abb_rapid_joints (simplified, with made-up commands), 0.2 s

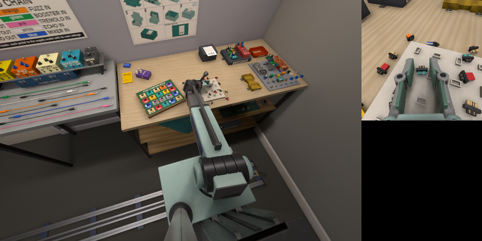R joints 7 72 104 20 -71 -57 -85, 678 -261 35, 33 -84 -42, -93 -37 0, 28. Torso joints 687. Base. Camera 18 152 790, 47 -13 -87, -27 -96 0
MoveAbsJ [7.2,72.4,103.7,19.9,-71.2,-57.1,-84.5], v10, fine, tool0;
g_MoveTo 27.8;
Set_torso [687.4];
Set_base [0.0,0.0,0.0];

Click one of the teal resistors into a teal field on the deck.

g_MoveTo 0.0;
